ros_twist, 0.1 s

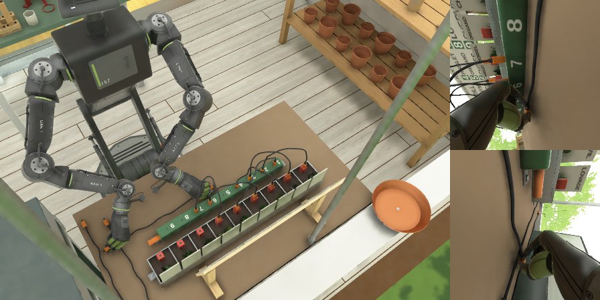R 543 -312 812, 3 -79 -62, 100 2 3, 0, tips 15 37 124, 15 59 127, 6 44 70, -10 40 62, -21 40 56. L 539 115 811, 2 79 -61, -100 2 -2, 1, tips 15 -37 123, 16 -60 124, 7 -44 63, -10 -41 57, -22 -41 51. Base. Camera 1132 -247 2206, -43 31 -85, 56 83 3

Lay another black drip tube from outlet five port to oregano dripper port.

right_twist: {linear: {x: -0.013, y: 0.025, z: 0.043}, angular: {x: 0.59, y: 0.01, z: 0.00}}
right_gripper: {position: 0.000}
right_thumb: {thumb_x: 0.000, thumb_y: 0.000, thumb_z: 0.000}
right_index: {index_x: 0.000, index_y: 0.000, index_z: 0.000}
right_middle: {middle_x: 0.000, middle_y: 0.001, middle_z: -0.018}
right_ring: {ring_x: 0.001, ring_y: 0.000, ring_z: -0.014}
right_little: {little_x: 0.000, little_y: 0.000, little_z: 0.000}
left_twist: {linear: {x: -0.012, y: -0.004, z: 0.043}, angular: {x: -0.58, y: 0.00, z: 0.04}}
left_gripper: {position: 0.000}
left_thumb: {thumb_x: 0.000, thumb_y: 0.000, thumb_z: 0.000}
left_index: {index_x: 0.000, index_y: 0.009, index_z: -0.003}
left_middle: {middle_x: 0.000, middle_y: 0.000, middle_z: 0.000}
left_ring: {ring_x: 0.000, ring_y: 0.000, ring_z: 0.000}
left_little: {little_x: 0.000, little_y: 0.000, little_z: 0.000}
cmd_vel: {linear: {x: 0.000, y: 0.000}, angular: {z: 0.00}}
